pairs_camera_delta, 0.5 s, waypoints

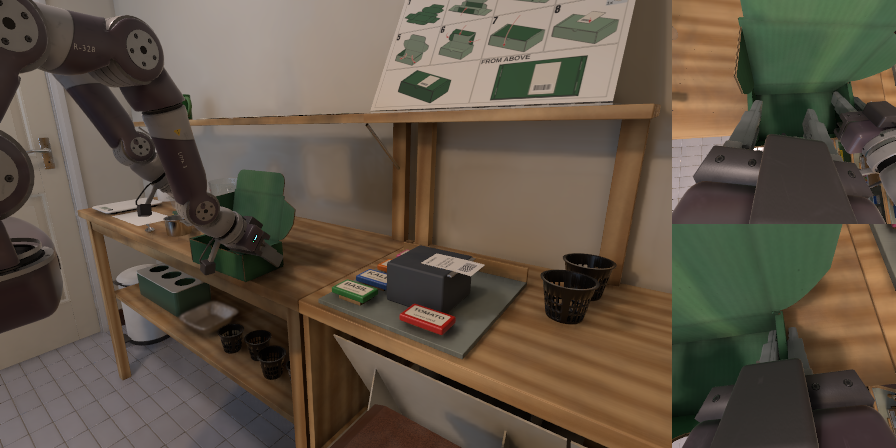R -144 79 869, 51 50 70, 78 8 -63, 15. L -289 -18 909, 55 60 57, 61 18 -77, 60. Base. Camera 1134, -3 -96 -27

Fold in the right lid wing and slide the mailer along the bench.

R: position x=+2 y=+10 z=+1 rotation rx=-0.2 ry=+0.0 rz=-0.7 grip=-3 | L: position x=+28 y=+17 z=-18 rotation rx=-2.0 ry=-13.7 rz=-0.9 | base forward=+0 left=+0 turn_left=+0.0
